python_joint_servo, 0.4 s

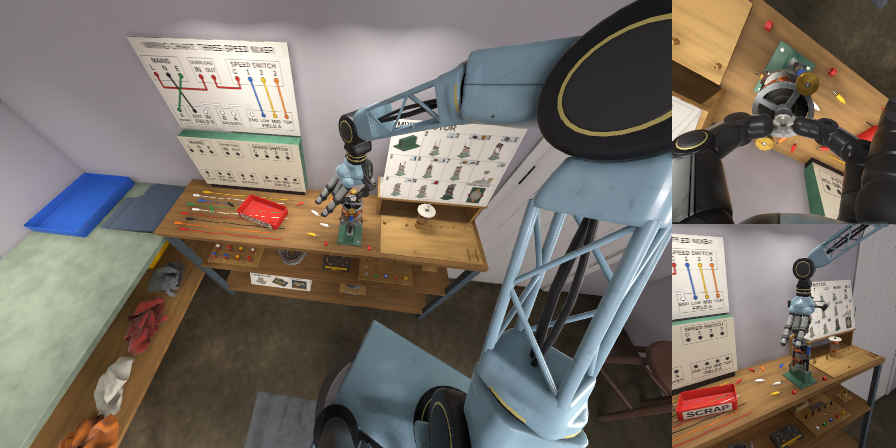R joints -20 30 36 102 -21 55 -79, 507 479 202, -1 0 -100, -81 59 0, 19, tips 0 -23 158, 30 119 162, 0 19 161, -30 119 162. Torso joints 530. Camera 15 242 805, 50 31 -81, 53 -85 0
arm.servo_j([-0.355, 0.531, 0.628, 1.775, -0.374, 0.955, -1.377])
arm.gripper.move(0.019)
arm.move_thumb(0.000, -0.023, 0.158)
arm.move_index(0.030, 0.119, 0.162)
arm.move_middle(0.000, 0.019, 0.161)
arm.move_ring(-0.030, 0.119, 0.162)
torso.move(0.530)

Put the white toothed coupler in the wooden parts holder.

arm.servo_j([-0.308, 0.498, 0.660, 1.770, -0.357, 0.993, -1.468])
arm.gripper.move(0.003)
arm.move_thumb(0.000, -0.020, 0.156)
arm.move_index(0.030, 0.111, 0.169)
arm.move_middle(0.000, 0.013, 0.157)
arm.move_ring(-0.030, 0.111, 0.169)
